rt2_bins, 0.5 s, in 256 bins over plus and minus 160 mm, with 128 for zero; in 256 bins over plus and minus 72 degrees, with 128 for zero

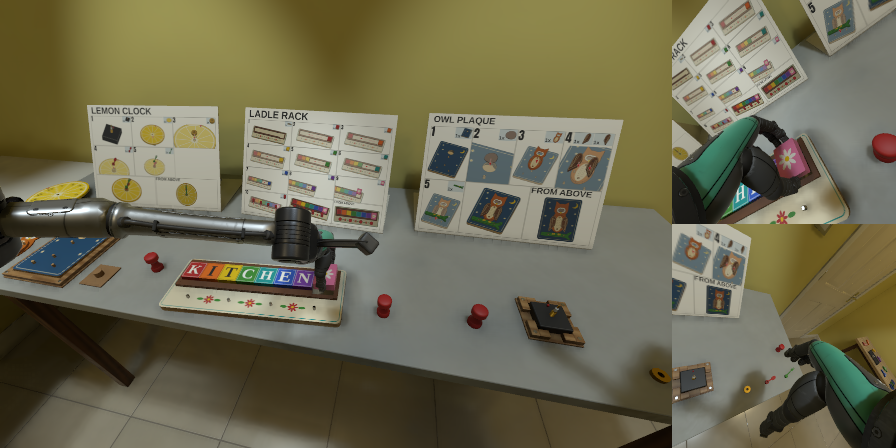R 421 -412 270, -1 0 -100, 69 -72 -1, 96, tips 15 -12 123, 21 106 124, 4 106 125, -13 107 122, -28 104 102. L 512 126 55, 0 -2 -100, -100 -8 0, 52, tips 15 -13 125, 24 -80 126, 6 -80 125, -10 -43 56, -22 -42 51. Base. Head 11 32. Camera 149 18 495, 76 17 -63, 20 -98 -3

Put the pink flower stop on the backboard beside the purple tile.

0 128 128 128 128 128 128 0 128 128 128 128 128 128 128 128 128 128 128 128 128 128 128 128 131 117 126 128 128 156 128 128 128 128 128 128 128 128 128 128 128 128 128 128 128 128 128 128 128 128
